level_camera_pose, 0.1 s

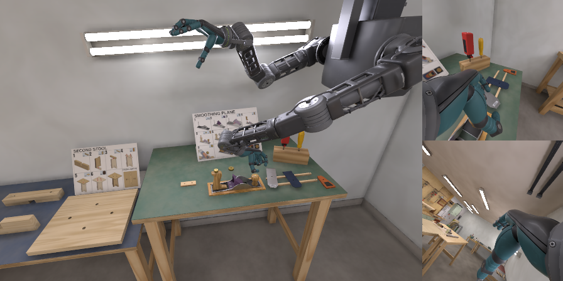R -73 29 659, -70 57 -43, -49 -82 -30, 96, tips 15 -12 123, 21 106 124, 4 106 125, -13 107 122. L 211 556 723, 41 79 -45, -71 -3 -70, 34, tips 15 -13 109, 15 -80 110, 6 -44 74, -10 -40 66. Base. Camera 680, -3 47 88, 100 5 0
R482507415430557457451418470096t500500500i500500500m500500500r500500500 L553639431541579455429497430034t500500500i500500500m500500500r500500500 B500500500

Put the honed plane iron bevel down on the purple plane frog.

L555641433546584471450497413034
